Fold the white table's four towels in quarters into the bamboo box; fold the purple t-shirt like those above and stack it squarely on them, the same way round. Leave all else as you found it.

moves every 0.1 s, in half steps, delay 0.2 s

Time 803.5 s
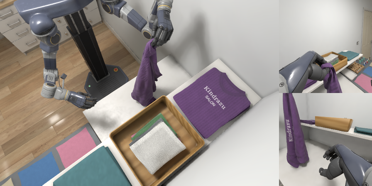C567 R429738344553579530574474437036t515521624i521572625m504572625r488572622l473575609e349754394 L516653377458575448469542585000t518454621i521440626m504445624r488449622l472447609e519701439

hold
hold
hold
hold
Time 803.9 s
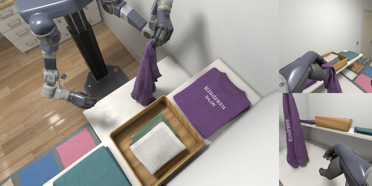C567 R429738344553579530574474437036t515521624i521572625m504572625r488572622l473575609e349754394 L516653377458575448469542585000t518454621i521440626m504445624r488449622l472447609e519701439

hold
hold
hold
hold
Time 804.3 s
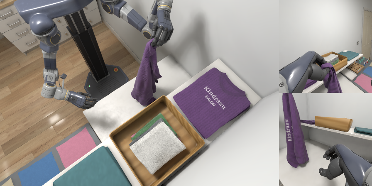C567 R429738344553579530574474437036t515521624i521572625m504572625r488572622l473575609e349754394 L516653377458575448469542585000t518454621i521440626m504445624r488449622l472447609e519701439

hold
hold
hold
R500496502 L499496504
R500488502e499486498 L499488504e500490500
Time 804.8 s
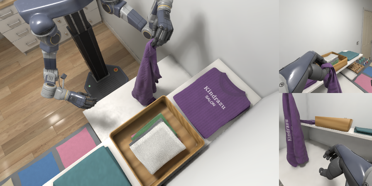C567 R429738344553579530574474437036t515521624i521572625m504572625r488572622l473575609e349754394 L516653377458575448469542585000t518454621i521440626m504445624r488449622l472447609e519701439

R498476501e499474498 L500474502e500476500
R497464503e499464498 L499462504e500464500
R499452504e498458491 L497452503e500456498
R500450502e498456489 L497450503e500452498
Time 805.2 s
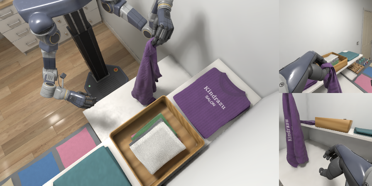C567 R429734343553579530574474437036t515521624i521572625m504572625r488572622l473575609e349749393 L516649377458575448469542585000t518454621i521440626m504445624r488449622l472447609e519696439

R500456502e499458494 L498456501e500458500
R500460502e500460498 L500460502e500462500
R500460502e500460498 L499460504e500462500
R497462503e502462500 L499462504e498464500
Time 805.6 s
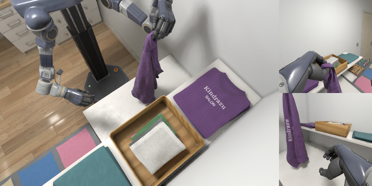C567 R429723344553579530574474437036t515521624i521572625m504572625r488572622l473575609e348740392 L516639377459575448469542585000t518454621i521440626m504445624r488449622l472447609e519686439

R497462503e502462500 L499462504e498464500
R500462502e500460498 L499460504e500462500
R500462502e500460498 L497460503e500462500
R498460501e501460496 L498458501e500460500
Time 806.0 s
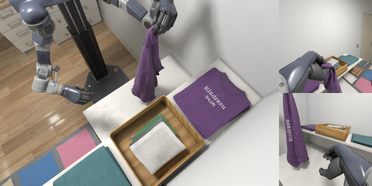C567 R429715344553579530574474437036t515521624i521572625m504572625r488572622l473575609e348731392 L516630377458575448469542585000t518454621i521440626m504445624r488449622l472447609e519678439

R498462501e500460498 L500460502e498462500
R499460504e500458498 L499460504e498462500
R499458504e500458498 L497460503e500462500
R499464504e502462500 L497464503e500466500
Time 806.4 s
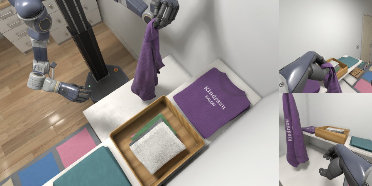C567 R429706343553579530574474437036t515521624i521572625m504572625r488572622l473575609e348722392 L516621377458575448469542585000t518454621i521440626m504445624r488449622l472447609e519669438

R500478502e505470505 L499476504e498478501
Re503484503
R500498502
hold
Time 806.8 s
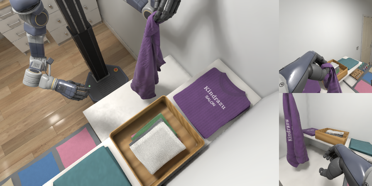C567 R429700344553579530574474437036t515521624i521572625m504572625r488572622l473575609e349717393 L516615377459575448469542585000t518454621i521440626m504445624r488449622l472447609e519664439

hold
hold
hold
hold
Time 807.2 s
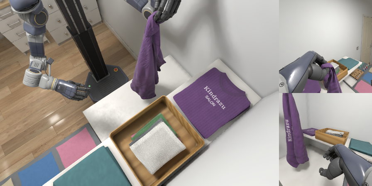C567 R429700343553579530574474437036t515521624i521572625m504572625r488572622l473575609e349716394 L516615377458575448469542585000t518454621i521440626m504445624r488449622l472447609e519664439

hold
hold
hold
hold
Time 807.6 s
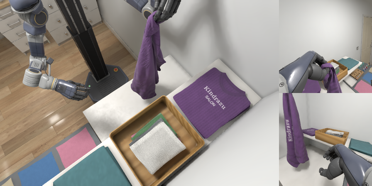C567 R429700344553579530574474437036t515521624i521572625m504572625r488572622l473575609e349716394 L516615377459575448469542585000t518454621i521440626m504445624r488449622l472447609e519664439

hold
R497500503 L497498503500498502500
R497502505 L497498503499494504500
R498506508502504499500 L498500501499490504500
R500510508505506497500 L496502499499484506500
R502512511507506496500 L497502497500480508500
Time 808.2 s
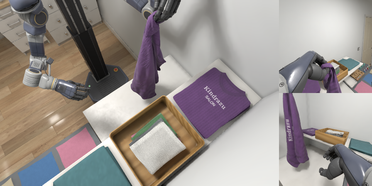C567 R429701344554579530573474437036t515521624i521572625m504572625r488572622l473575609e349717394 L516615377459574446466542584000t518454621i521440626m504445624r488449622l472447609e519664439

R500514510507506496500 L497502497500478510500
R500516510507506498500 L495504497500476510500
R502516511507506498500 L495504497500476510500
R501516513507508496500 L495504497498478510500
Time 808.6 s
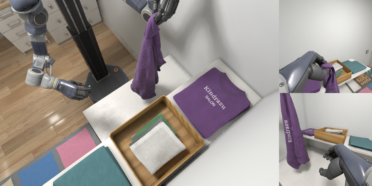C567 R429704346557575532569476432036t515521624i521572625m504572625r488572622l473575609e352720401 L515617375464571439448539576000t518454621i521440626m504445624r488449622l472447609e517668438

R501516513507508496500 L497504497498478508500
R503516513507506498500 L497504497500476508500
R503518513507506498500 L495504497500476510500
R501518513507508496500 L495504497500476510500
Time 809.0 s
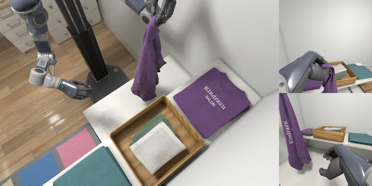C567 R430708348561572533564478427036t515521624i521572625m504572625r488572622l473575609e356723408 L515618374470568433433535565000t518454621i521440626m504445625r488449622l472447609e516670437

R501518513507508496500 L497504497500476510500
R503518513507506498500 L495504497500476508500
R503518513505506497500 L495504495500476508500
R503518513505508497500 L495504495498478510500
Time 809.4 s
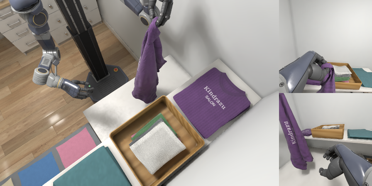C567 R431712351565568533560481422036t515521624i521572625m504572625r488572622l473575609e362725416 L515619372478566428419530551000t518454621i521440626m504445625r488449622l472447609e514670435

R505518514507508496500 L497504497496478509500
R504518516507510496500 L497504497492478506500
R504518516505512495500 L495506497490478506500
R504520516505512497500 L495506497490478508500
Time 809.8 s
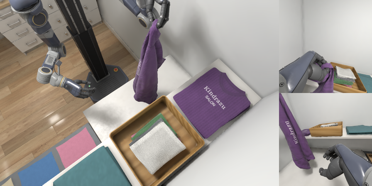C567 R432716353569565532554483417036t515521624i521572625m504572625r488572622l473575609e371726425 L515620370487562422410526535000t518454621i521440626m504445625r488449622l472447609e512671433

R504520516507512498500 L495506497490478508500
R504520516507512496500 L495506497488478505500
R506520516505512495500e557482545 L495506497488478505500
R506520516505512495500 L495506495488478505500
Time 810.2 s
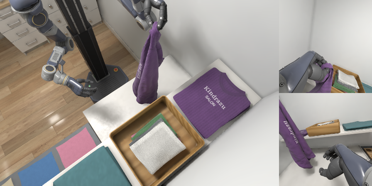C567 R434721356574561528545486412036t515521624i521572625m504572625r488572622l473575609e382724435 L514622369498555416404523517000t518454621i521440626m504445625r488449622l472447609e509674431

R508520518505512495500 L495506495488478505500e491506496
R507522520507512498500 L495506495490478508500
R508522518507512498500 L497506497490478508500
R508522518505512495500 L495506497488478505500
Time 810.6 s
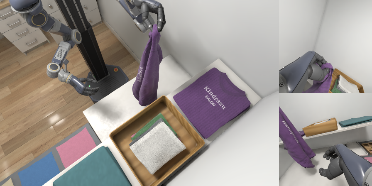C567 R436726359579557524536489407036t515521624i521572625m504572625r488572622l473575609e393719446 L514623367510548413402519499000t518454621i521440626m504445625r488449622l472447609e507676430

R508522518505512495500 L493506494488478505500
R510522519505512495500 L496506493490478506500
R510522519505512495500 L496506493490476506500
R510522519507512498500 L495506495488476507500
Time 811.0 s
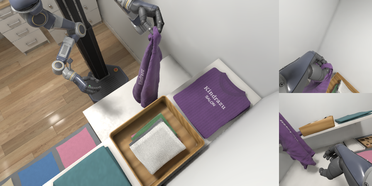C567 R439731363583553518526492404036t515521624i521572625m504572625r488572622l473575609e401712454 L514625365523541412403513481000t518454621i521440626m504445625r488449622l472447609e503677427

R510522519507512498500 L495506495488478507500
R510524519505512495500e529468526 L493506494490478506500
R512524519505512495500 L495506495490478506500
R510520517505512495500 L495504495490480506500
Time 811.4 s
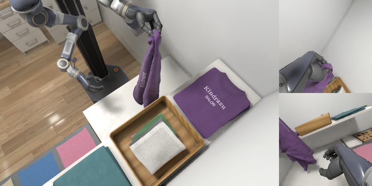C567 R441735366585551514518496402036t515521624i521572625m504572625r488572622l473575609e405707459 L514626364535536413407507465000t518454621i521440626m504445625r488449622l472447609e500677425

R508516516505510497500 L495504495491484504500e469506484
R505512514504506499500 L497502497493488502500e468514488
R502506509502504499500 L496502499
R499502504 L498500501498496501500
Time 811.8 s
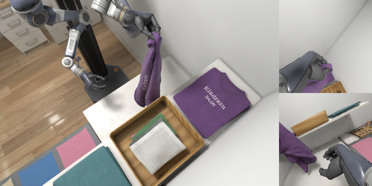C567 R444740370588548508510500400036t515521624i521572625m504572625r488572622l473575609e410699465 L514627362546531417413500451000t518453621i521440626m504445625r488449622l472447609e493678421

R500500502
L498498501500500500500
hold
hold
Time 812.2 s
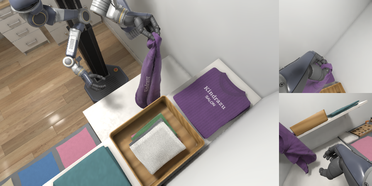C567 R444740370588547508509500400036t515521624i521572625m504572625r488572622l473575609e410699465 L515628362547531418413499450000t518453621i521440626m504445625r488449622l472447609e492678421

L497496503
hold
hold
hold
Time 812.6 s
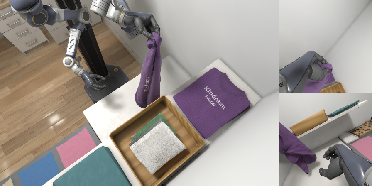C567 R444740370588547508509500400036t515521624i521572625m504572625r488572622l473575609e410699465 L514627362547531418413499450000t518453621i521440626m504445625r488449622l472447609e493678421

hold
hold
hold
hold
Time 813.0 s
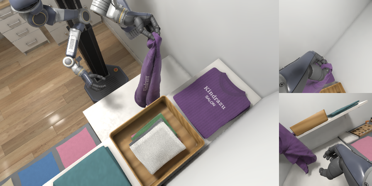C567 R444740370588547508509500400036t515521624i521572625m504572625r488572622l473575609e410699465 L515627362547531418413499450000t518453621i521440626m504445625r488449622l472447609e493678421

hold
hold
hold
hold
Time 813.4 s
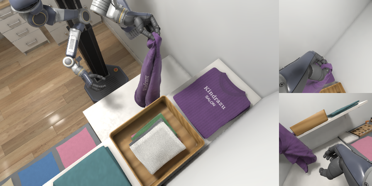C567 R444740370588547508509500400036t515521624i521572625m504572625r488572622l473575609e410699465 L514628362547531418413499450000t518453621i521440626m504445625r488449622l472447609e493678421

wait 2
Re502508500 Le495504495
Re503514503 Le496506493
R500496502e503518503 L498496501e498504491
Re503520503 Le498502491
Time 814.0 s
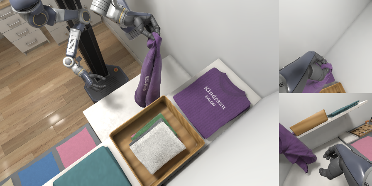C567 R444740370588547508509500400036t515521624i521572625m504572625r488572622l473575609e410700465 L514628362547531417413500450000t518453621i521440626m504445625r488449622l472447609e492679420

Re503524503 Le500504490
Re503528503 Le500504490
Re503530503 Le498506489
Re504532501 Le497506489
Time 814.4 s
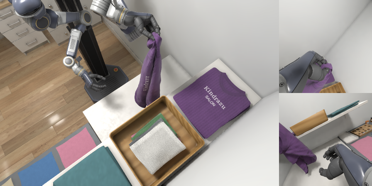C567 R444740370588547508509500400036t515521624i521572625m504572625r488572622l473575609e411704466 L515627362547531418413499450000t518453621i521440626m504445625r488449622l472447609e492679418

Re506534501 Le498504489
R498498501e506536499 Le498504491
Re504538499 Le496506491
Re504538499 Le496506493
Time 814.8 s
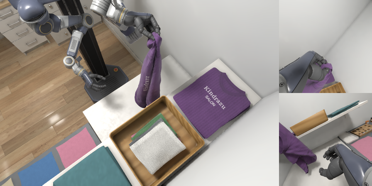C567 R444740370588547508509500400036t515521624i521572625m504572625r488572622l473575609e412712467 L515627362547531418413499450000t518453621i521440626m504445625r488449622l472447609e491681415

Re505538497 Le496506493
Re505536495 Le497506495
Re505534495 L497498503e497504497
R498500501e505530495 Le497504497
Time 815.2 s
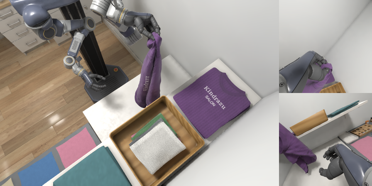C567 R444740370588547508509500400036t515521624i521572625m504572625r488572622l473575609e413718467 L515627362547531418413500450000t518453621i521440626m504445625r488449622l472447609e490681414

Re503526495 Le497506497
Re503520497 Le498504500
Re503516497 L498500501e498504500
R500500502
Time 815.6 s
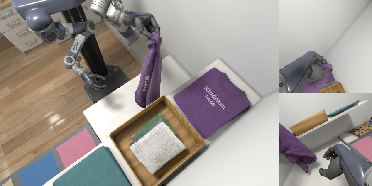C567 R444740370588547508509500400036t515521624i521572625m504572625r488572622l473575609e414726467 L514627362547531418413499450000t518453621i521440626m504445625r488449622l472447609e489682413

hold
hold
hold
hold
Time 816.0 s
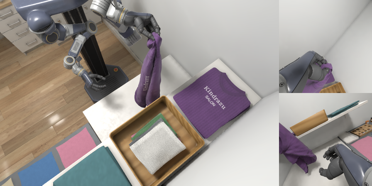C567 R444740370588547508509500400036t515521624i521572625m504572625r488572622l473575609e414727467 L514627362547531417413499450000t518453621i521440626m504445625r488449622l472447609e489682413

hold
L497498503
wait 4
Re489512502
Re468526505
Re452536505
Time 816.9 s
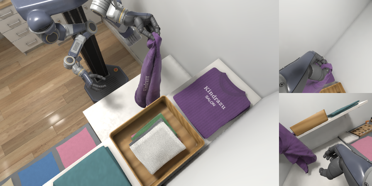C567 R444740370588547508509500400036t515521624i521572625m504572625r488572622l473575609e413727467 L514627362547531417413499450000t518453621i521440626m504445625r488449622l472447609e489682413

Re450534504
hold
Re488510499
hold
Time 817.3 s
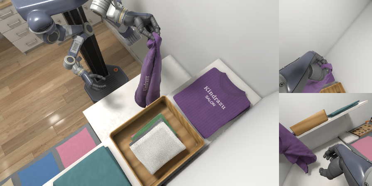C567 R444740370588547508509500400036t515521624i521572625m504572625r488572622l473575609e404733468 L514627362547531417413500450000t518453621i521440626m504445625r488449622l472447609e489682413

hold
hold
hold
hold
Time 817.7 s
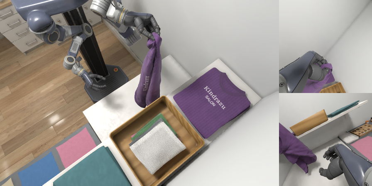C567 R444740370588547508509500400036t515521624i521572625m504572625r488572622l473575609e403734468 L514628362547531418413499450000t518453621i521440626m504445625r488449622l472447609e489682413

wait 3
R498500501496502499500e507492504 L496498501
R500502500e515486508 L494498501
R500502500497502497500e526478502 L494498501
Re535476498
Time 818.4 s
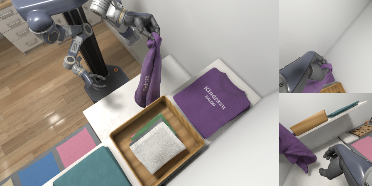C567 R444740370588547506508498400036t515521624i521572625m504572625r488572622l473575609e405732468 L514628361547531418413499450000t518453621i521440626m504445625r488449622l472447609e489682413

Ri500501500r500501500e538476495
R500500500494504499500e526474502 L494498499498500500500
R503504497487508495500t500499500m500501500l500501500 L487498495
R505510495482510491500e497478522 L477498492499500498500
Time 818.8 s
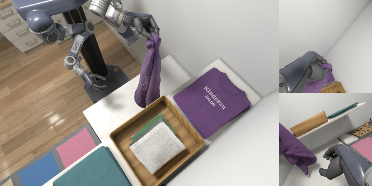C567 R444741370588546505507497400036t515521624i521572625m504572625r488573622l473575609e411728468 L514628361547531418413499450000t518453621i521440626m504445625r488449622l472447609e489682413

R506512493480514491500i500501500m500502500r500501500l500502500e505470520 L474498489497500497500
R506512491478516490500t500499500l500501500e511468515 L474500488
R508514492477516492500t500499500i500502500r500502500l500501500e512474509 L477500486498500500500
R508514492477514492500t500499500m500501500l500501500e507486506 L477498486497500497500
